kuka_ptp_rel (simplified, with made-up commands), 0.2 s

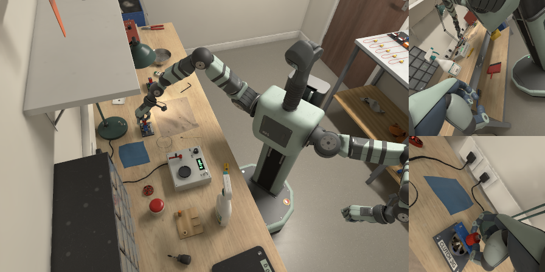R joints 154 30 -53 99 -25 -9 -24, 415 -578 60, 0 0 -100, 93 -36 0, 2, tips 7 29 90, 25 50 93, 6 38 58, -9 35 52. L joints 57 116 140 111 84 -54 -149, 249 429 115, -1 0 -100, -34 94 0, 6, tips 14 -26 90, 15 -53 92, 5 -36 63, -9 -34 56. Torso joints 668. Base. Camera 924 238 1115, -48 -39 -79, -65 76 2

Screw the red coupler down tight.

R: GRIP(0.0)
R: SET_thumb({thumb_x 1.7, thumb_y -0.5, thumb_z -0.2})
R: SET_index({index_x -1.6, index_y 0.8, index_z -1.2})
L: GRIP(5.8)
